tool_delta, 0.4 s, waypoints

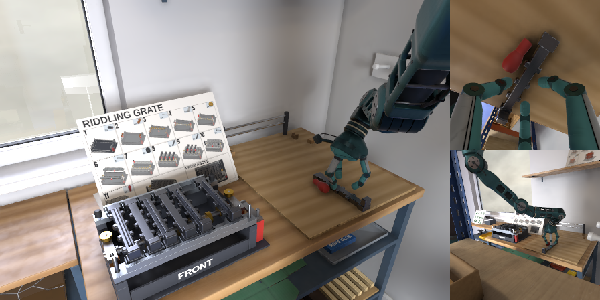R 346 514 768, 0 100 0, 88 0 47, 52, tips 0 -34 152, 30 17 152, -29 17 152. Base. Camera 562, -1 46 89, 100 1 0

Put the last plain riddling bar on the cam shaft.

R500499513500501500501t500500500i500500500m499501500 B500500500
